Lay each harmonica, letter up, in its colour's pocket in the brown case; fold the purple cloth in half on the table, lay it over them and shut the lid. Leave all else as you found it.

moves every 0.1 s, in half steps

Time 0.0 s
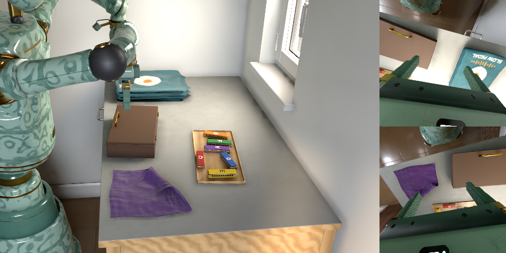C529 R453656570500600499484501599110e452596498 L433656670499600501484499599110e371584703

hold
B500499503
B501496511
B502493523
B504489534
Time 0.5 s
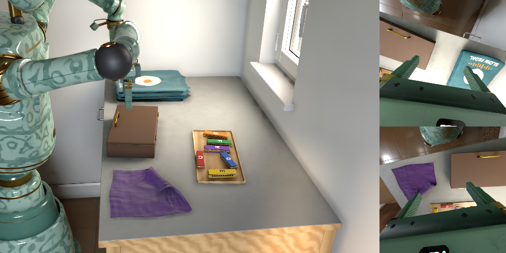C529 R453656573500600499479501598110e456596500 L429656672499600501479499598110e367584702

B505486544
B506483554
B507481562
B508478569
L500500500 B509476574
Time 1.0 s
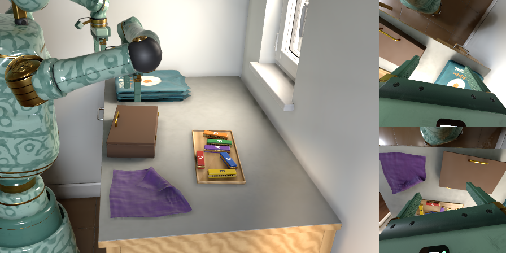C529 R456656587500600499458501591110e473596515 L410656678499600500458499591110e344584694

R500500498 B509476577
B509476578
B509475579
B509476576
L500498498 B509477573
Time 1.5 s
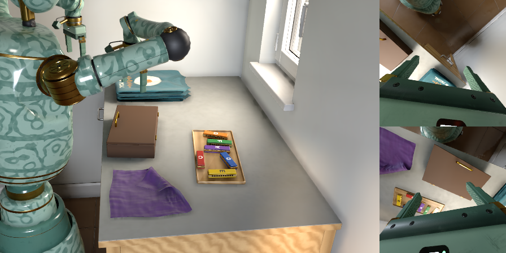C529 R455656604500600499434501575110e492596541 L384656679499600500434499575110e317585675

B508479568
B507481561
R498498500 B506484552
B505486543
B503489532
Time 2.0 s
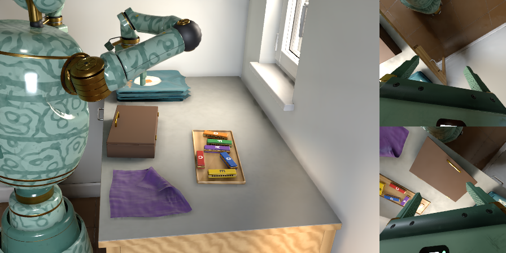C529 R451656617500600499420501560110e500596564 L367656675499600500420499560110e300584657

B502493521
B501497510
hold
hold
hold
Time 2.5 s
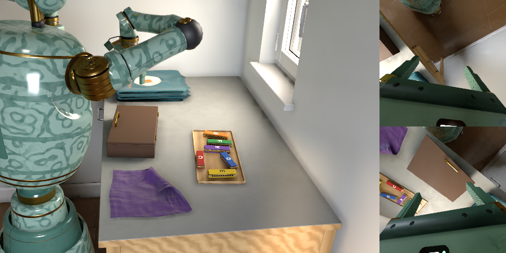C529 R450656618500600499418501558110e501596568 L364656675499600500418499558110e298584653

R494510500500530500500
R490520501500560500500
R486526503500570500500
R486526503500570500500
R486524501500572500500
